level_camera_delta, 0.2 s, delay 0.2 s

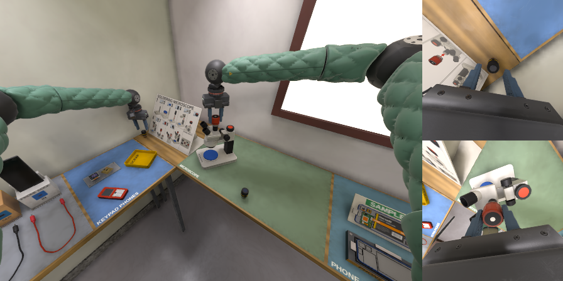R 21 332 599, 0 100 0, 97 0 24, 40. L -458 506 797, 0 100 0, -100 0 4, 49. Base. Head 0 37. Camera 584, 0 61 79, 100 0 0

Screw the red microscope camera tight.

R500500500500559500496 L500500500 B500500500 E501500
